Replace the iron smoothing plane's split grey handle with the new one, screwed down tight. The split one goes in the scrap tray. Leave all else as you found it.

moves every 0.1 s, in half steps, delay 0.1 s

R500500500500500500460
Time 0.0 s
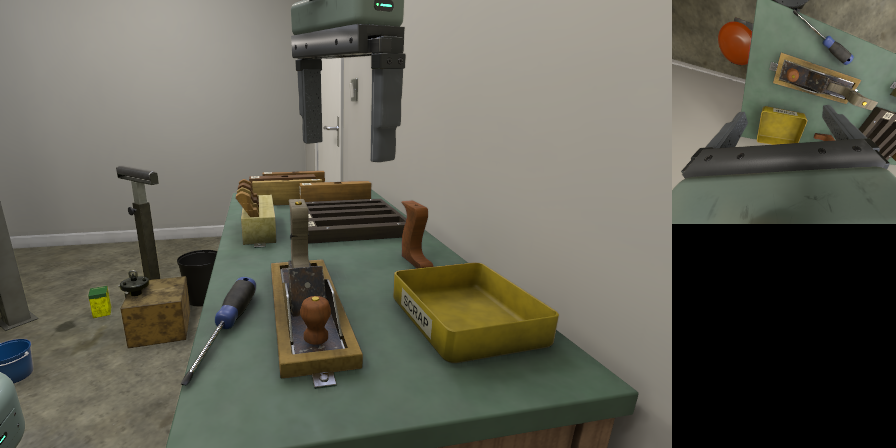C517 R499512349502600507445495584110e409457330

R498502507500498500460
R494506518500496500460
R488512536497492500475
R483518555497488500500
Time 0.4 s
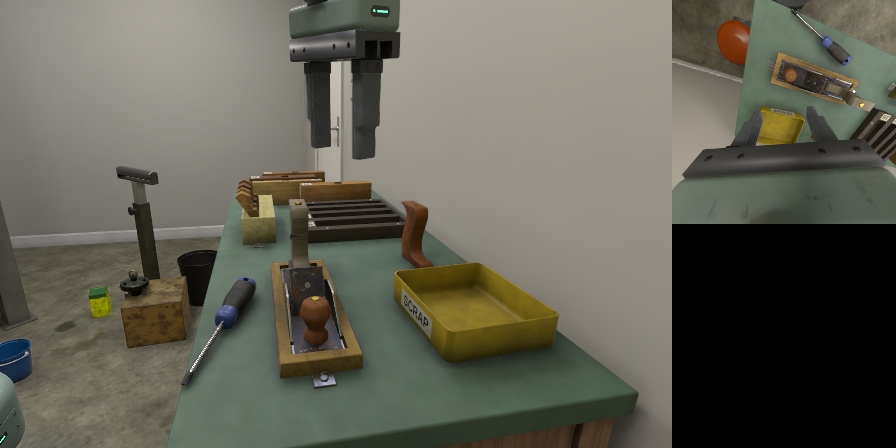C517 R498513352501600506444496582049e408457330

R476526573497484500500
R472530584497482500500
R472530589497482500500
R472530589496482501500
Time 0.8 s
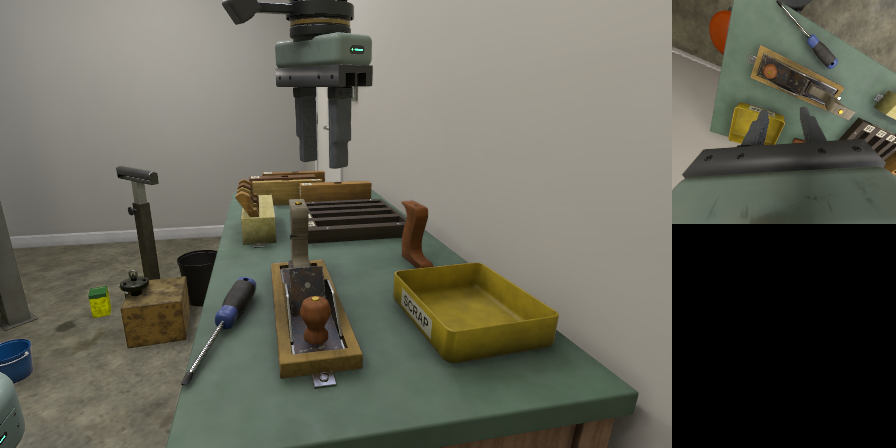C517 R492519369501600504434498575045e407458334

R471530588496482501500
R471534588497480500500
R474536580498482501500
R478536572498484501500
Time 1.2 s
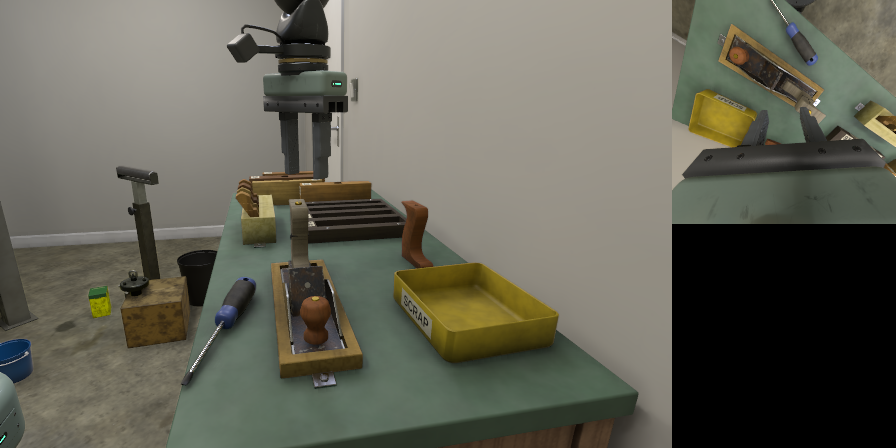C517 R486526388500600501423500564045e407461342

R483530555499488498500
R489520534499494498500
R495510517500496500500
hold
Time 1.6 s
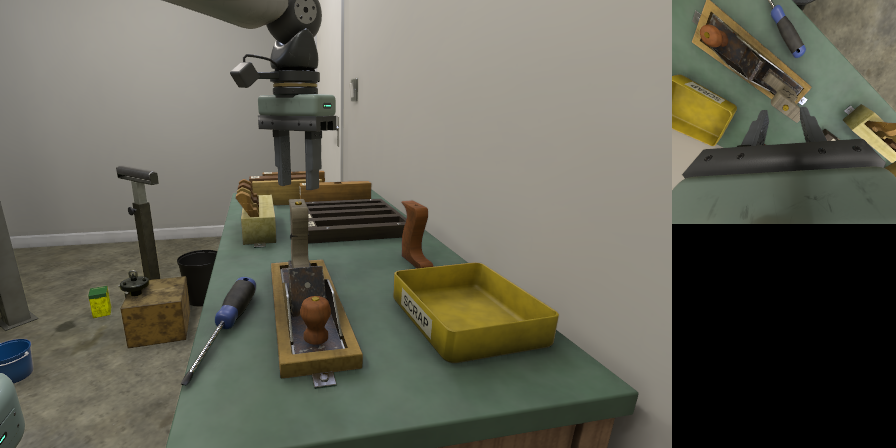C517 R482532399500600500419501558045e407464348

hold
hold
hold
R500508500500500500477
R499518498500500500471
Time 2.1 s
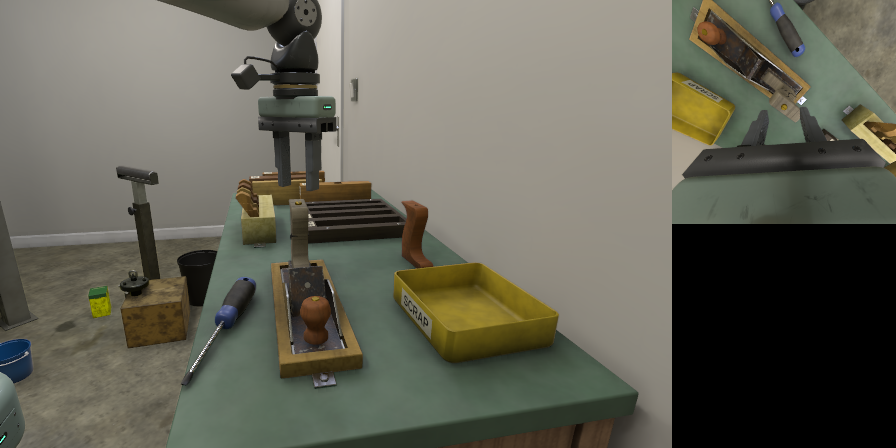C517 R482532399500600500418500558045e408464349

R500524500
R500524500
R500522500
R500516500
